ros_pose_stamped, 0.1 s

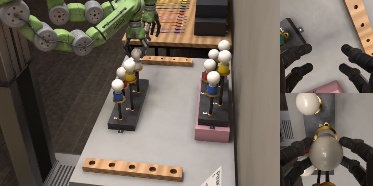R 482 167 261, 0 0 -100, 100 1 0, 42, tips 19 -29 146, 18 29 146, -18 29 147, -18 -30 146. L 513 404 250, 0 0 -100, 49 87 0, 46, tips 19 31 147, 18 -31 146, -18 -31 146, -18 31 147. Base. Camera 844 -1428 1121, -18 81 -56, 98 19 -4
right_pose: {position: {x: 0.4823, y: 0.1670, z: 0.2615}, orientation: {x: 0.704, y: 0.710, z: -0.003, w: 0.000}}
right_gripper: {position: 0.0418}
right_thumb: {thumb_x: 0.0192, thumb_y: -0.0290, thumb_z: 0.1457}
right_index: {index_x: 0.0184, index_y: 0.0288, index_z: 0.1462}
right_middle: {middle_x: -0.0184, middle_y: 0.0286, middle_z: 0.1465}
right_ring: {ring_x: -0.0184, ring_y: -0.0298, ring_z: 0.1461}
left_pose: {position: {x: 0.5130, y: 0.4035, z: 0.2501}, orientation: {x: -0.255, y: -0.967, z: 0.002, w: 0.002}}
left_gripper: {position: 0.0464}
left_thumb: {thumb_x: 0.0187, thumb_y: 0.0313, thumb_z: 0.1469}
left_index: {index_x: 0.0184, index_y: -0.0311, index_z: 0.1462}
left_middle: {middle_x: -0.0184, middle_y: -0.0309, middle_z: 0.1462}
left_ring: {ring_x: -0.0184, ring_y: 0.0307, ring_z: 0.1469}
base: {forward: 0.0000, left: 0.0000, turn_left: 0.000}

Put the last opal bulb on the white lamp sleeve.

right_pose: {position: {x: 0.4827, y: 0.1675, z: 0.2614}, orientation: {x: 0.676, y: 0.737, z: -0.001, w: 0.001}}
right_gripper: {position: 0.0429}
right_thumb: {thumb_x: 0.0191, thumb_y: -0.0285, thumb_z: 0.1455}
right_index: {index_x: 0.0184, index_y: 0.0293, index_z: 0.1462}
right_middle: {middle_x: -0.0184, middle_y: 0.0296, middle_z: 0.1466}
right_ring: {ring_x: -0.0184, ring_y: -0.0302, ring_z: 0.1461}
left_pose: {position: {x: 0.5130, y: 0.4035, z: 0.2502}, orientation: {x: -0.255, y: -0.967, z: 0.002, w: 0.002}}
left_gripper: {position: 0.0461}
left_index: {index_x: 0.0184, index_y: -0.0312, index_z: 0.1461}
left_middle: {middle_x: -0.0184, middle_y: -0.0303, middle_z: 0.1461}
left_ring: {ring_x: -0.0184, ring_y: 0.0306, ring_z: 0.1470}
base: {forward: -0.0001, left: 0.0000, turn_left: 0.000}
